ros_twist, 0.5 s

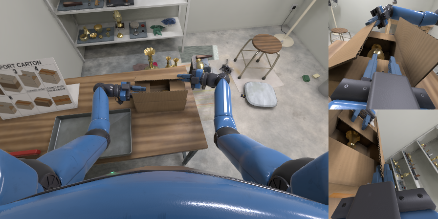R 646 -87 155, 32 91 -25, 57 3 82, 7. L 564 112 128, 4 -99 -15, -100 -4 0, 30. Base. Head 0 62. Camera 93 0 806, 47 0 -88, 0 -100 0

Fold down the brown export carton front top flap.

right_twist: {linear: {x: -0.010, y: -0.002, z: -0.023}, angular: {x: 0.03, y: -0.52, z: 0.00}}
right_gripper: {position: 0.000}
left_twist: {linear: {x: 0.000, y: 0.000, z: 0.000}, angular: {x: 0.00, y: 0.00, z: 0.00}}
left_gripper: {position: 0.030}
cmd_vel: {linear: {x: 0.000, y: 0.000}, angular: {z: 0.000}}
head: {pan: 0.00, tilt: 0.00}
